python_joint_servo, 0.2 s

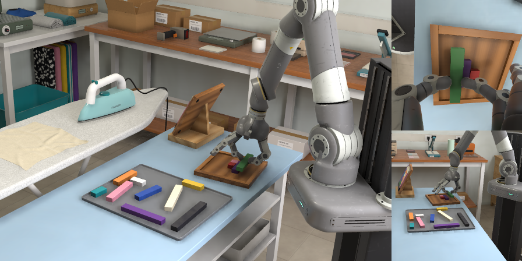R joints 63 16 -7 134 12 28 -64, 223 -371 835, 13 -6 -99, 86 -50 14, 17, tips 0 -22 158, 30 111 167, 0 18 160, -30 111 168. Torso joints 686. Base. Camera 654 1381 1698, -13 -91 -39, -99 12 5
arm.servo_j([1.103, 0.288, -0.128, 2.342, 0.203, 0.497, -1.119])
arm.gripper.move(0.017)
arm.move_thumb(0.000, -0.022, 0.158)
arm.move_index(0.030, 0.111, 0.167)
arm.move_middle(0.000, 0.018, 0.160)
arm.move_ring(-0.030, 0.111, 0.168)
torso.move(0.686)
base.move(0.000, 0.000, 0.000)

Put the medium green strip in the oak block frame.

arm.servo_j([1.099, 0.294, -0.142, 2.345, 0.201, 0.485, -1.096])
arm.gripper.move(0.002)
arm.move_thumb(0.000, -0.020, 0.157)
arm.move_middle(0.000, 0.014, 0.158)
arm.move_ring(-0.030, 0.110, 0.168)
